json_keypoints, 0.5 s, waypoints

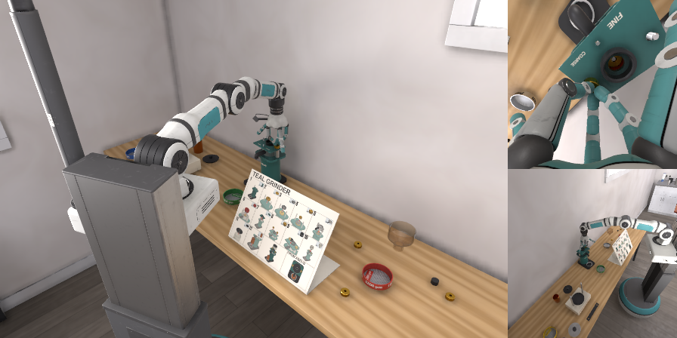R 805 -65 238, 0 0 -100, 77 -63 0, 4, tips 0 -9 145, 113 -36 129, 9 5 145, -5 9 146, -113 -37 129. Base. Camera -613 -573 983, 79 35 -51, 39 -92 -4
{"arm": {"points": [804.6, -65.0, 357.9, 795.7, -57.6, 237.8, 813.9, -72.5, 237.9], "thumb": [0.0, -8.7, 145.4], "index": [112.7, -36.5, 129.0], "middle": [8.9, 4.8, 145.4], "ring": [-5.1, 9.2, 145.5], "little": [-113.0, -36.5, 129.0]}, "base": [0.0, 0.0, 0.000]}

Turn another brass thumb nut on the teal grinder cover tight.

{"arm": {"points": [802.6, -65.9, 351.4, 802.3, -50.5, 231.4, 801.8, -81.1, 231.4], "thumb": [0.0, -13.6, 147.3], "index": [113.0, -36.5, 128.7], "middle": [3.6, 12.9, 147.3], "ring": [-8.9, 8.7, 147.4], "little": [-113.2, -36.4, 129.4]}, "base": [0.0, 0.2, 0.000]}
